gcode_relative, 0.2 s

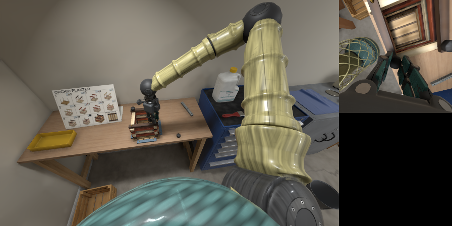R 625 -180 200, 0 -1 -100, 59 -81 0, 27. Base. Head -27 46. Camera 122 -37 780, 62 -32 -72, -45 -89 0

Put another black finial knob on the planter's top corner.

G91 G1 X-4.2 Y-1.8 Z-1.9 A0.0 B0.0 C0.0 S0.5
